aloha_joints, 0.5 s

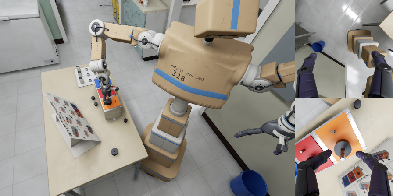R joints 21 88 -66 116 -48 -19 92, 173 -483 184, 0 0 -100, 95 30 0, 57, tips 0 -37 146, 0 36 146. L joints -9 146 26 126 -54 46 -110, 287 332 546, 0 0 -100, 0 -100 0, 126, tips 0 74 146, 0 -74 147. Torso joints 694. Base. Camera 719 -4 1093, -60 -20 -78, -43 90 10
[-0.154, 2.556, 0.448, 2.197, -0.945, 0.810, -1.919, 1.00, 0.000, 0.074, 0.146, 0.000, -0.074, 0.147, 0.372, 1.542, -1.154, 2.020, -0.844, -0.335, 1.608, 0.45, 0.000, -0.037, 0.146, 0.000, 0.036, 0.146, 0.694, 0.000, 0.000, 0.000]

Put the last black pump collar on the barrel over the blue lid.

[-0.156, 2.557, 0.447, 2.194, -0.944, 0.810, -1.920, 1.00, 0.000, 0.075, 0.146, 0.000, -0.074, 0.147, 0.595, 1.372, -0.966, 1.803, -1.257, -0.240, 1.094, 0.48, 0.000, -0.039, 0.146, 0.000, 0.038, 0.146, 0.694, 0.000, 0.000, 0.000]
